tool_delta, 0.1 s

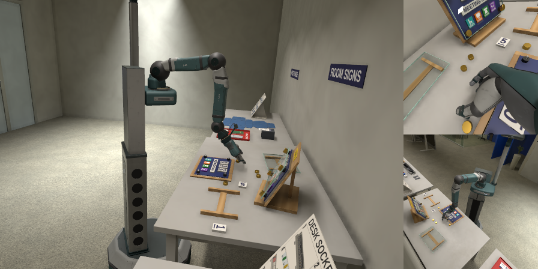R 269 548 1450, 63 64 43, 14 45 -88, 40, tips 15 9 124, 15 84 125, 6 43 74. Base. Camera 606, 1 28 96, 100 -5 0

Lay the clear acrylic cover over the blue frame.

R521494523503521527500t500500500i500500500m500500500 B500500500
